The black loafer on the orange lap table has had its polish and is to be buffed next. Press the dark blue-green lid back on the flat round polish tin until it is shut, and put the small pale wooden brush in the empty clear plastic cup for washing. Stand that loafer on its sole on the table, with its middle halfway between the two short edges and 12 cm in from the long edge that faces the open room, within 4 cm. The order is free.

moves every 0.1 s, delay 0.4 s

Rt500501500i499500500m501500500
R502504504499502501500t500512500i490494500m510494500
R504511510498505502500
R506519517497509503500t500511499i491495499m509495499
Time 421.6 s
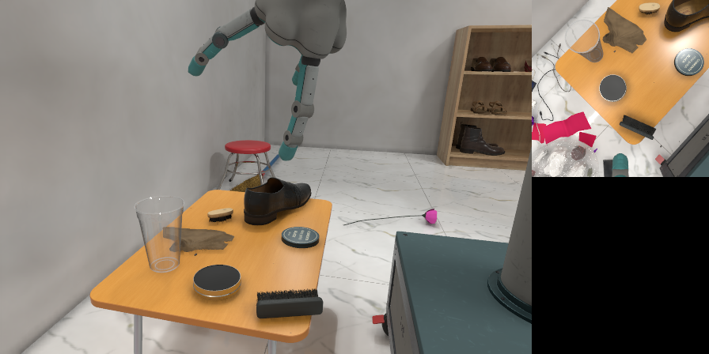C517 R500513389462577551591540508185t500394679i591553679m409553679e566358369

R507525523496512504500t500507499i491495499m509495499
R510529526495513504500t500506500i490495500m510495500
R510529527494514505500t500506500i490494500m510494500
R510530527494514505500t500506500i489494500m511494500
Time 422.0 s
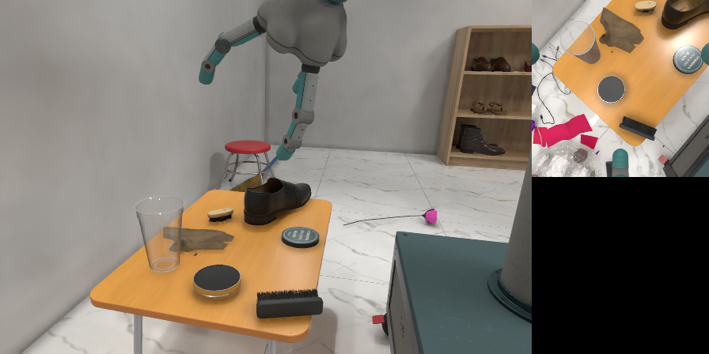C517 R501516392463577552591542502169t500406679i582547679m418547679e565360370

R509530527495514505500t500507500i490494500m510494500
R510529527495514505500t500508500i491495500m509495500
R510529527495514505500t500508500i496497500m504497500
R509529527495514506500t500509500i497498500m503498500
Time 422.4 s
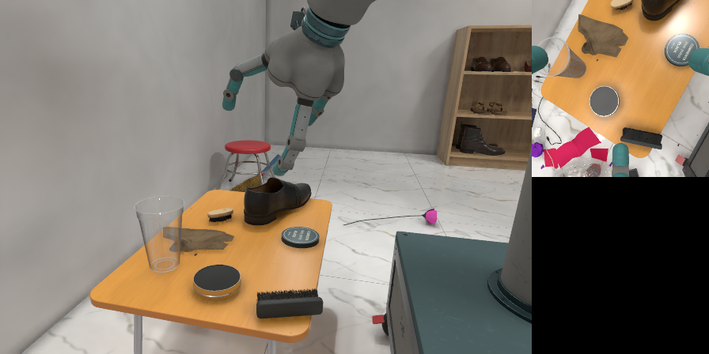C517 R505529404469579553586547480147t500414679i571541679m429541679e560369376

R509529527494513506500t500505500i500499500m500499500
R510529527494513505500t500503501i490494500m510494500
R510529526495514505500t500502500i499500500m501500500
R510529527495514505500t500501500i498499500m502499500
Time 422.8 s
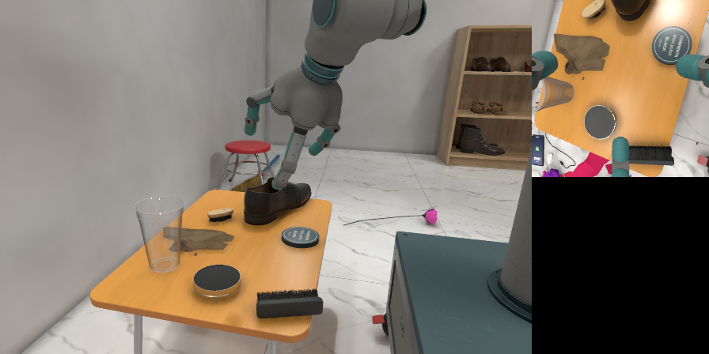C517 R510543416475581553575551458127t500423679i562536679m438536679e556380385

R510529527494514505500t500503500i504503500m496503500
R510529527494514505500t500502500
R509529527495513505500i502501500m498501500
R510529526495513505500
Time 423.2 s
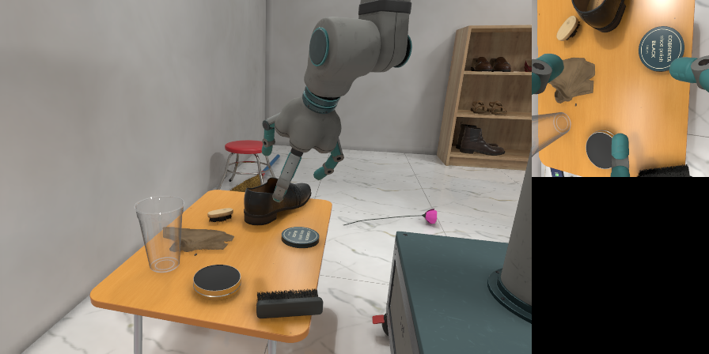C517 R514556428479583551560552439116t500428679i557533679m443533679e555391396

R509528526495513505500
R507524523496512504500
R506517517497509503500
R504509509498505503500
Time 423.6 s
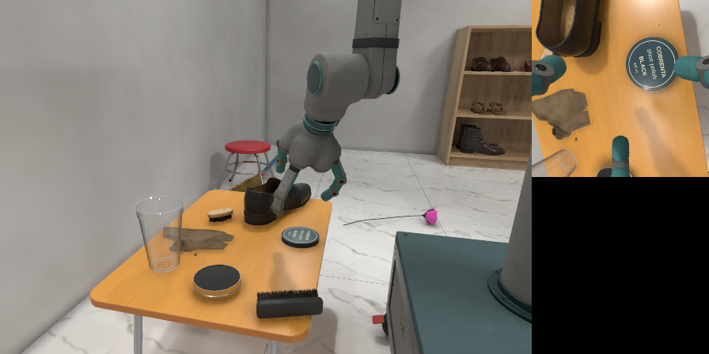C517 R519570440484586548542550424119t500430679i560535679m440535679e557402407

R501503503
hold
R500500500
hold
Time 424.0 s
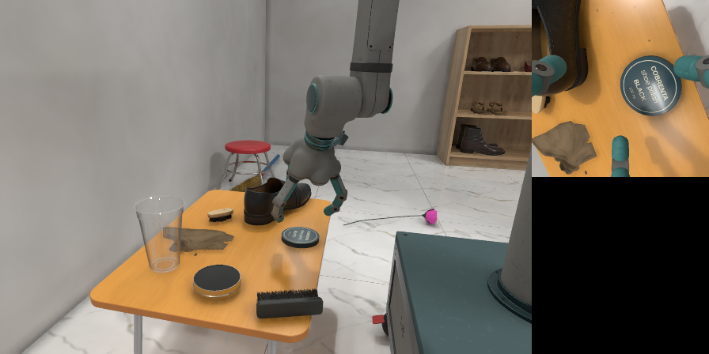C517 R522579449487588545526547416119t500430679i560535679m440535679e559412416

R500505502
R499513505
R498519506500500499500
R497520506
R499518504
